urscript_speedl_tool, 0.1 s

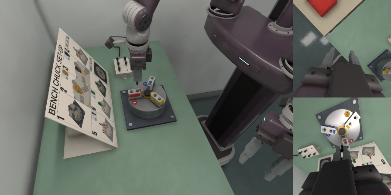R -18 446 467, 0 100 0, 8 1 -100, 11. L 267 395 131, -22 94 -27, -78 0 63, 48. Base. Camera 624, 3 77 63, 100 -4 0

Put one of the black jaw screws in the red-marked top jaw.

speedl(in_tool([0.006, 0.037, 0.029, -0.03, -0.01, -0.19]), a=5) # right
rq_move(255) # right
speedl(in_tool([0.000, 0.000, 0.000, 0.00, 0.00, 0.00]), a=5) # left
rq_move(125) # left
set_base([0.000, 0.000, 0.00])
